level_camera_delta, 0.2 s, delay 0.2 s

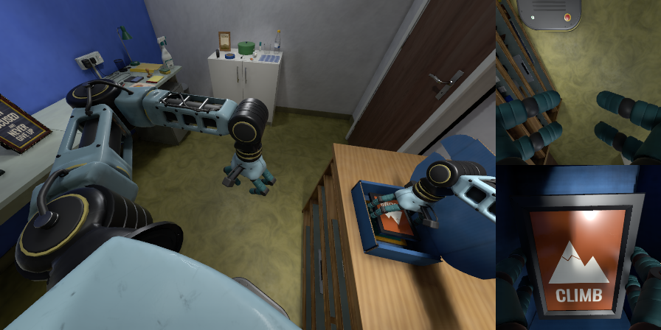R 486 531 237, 0 100 0, -97 0 24, 106, tips 19 -61 131, 19 61 131, -19 62 131, -19 -61 132. L 1 406 270, 0 100 1, -83 -1 56, 32, tips 19 24 109, 19 -24 109, -19 -24 109, -19 24 109. Base. Camera 1418, 0 76 65, 100 0 0

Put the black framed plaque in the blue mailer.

R500534500500500500485t500519503i500469504m500470504r500530503 L500500500500500500501t500500500i500500500m500500500r500500500 B500500500
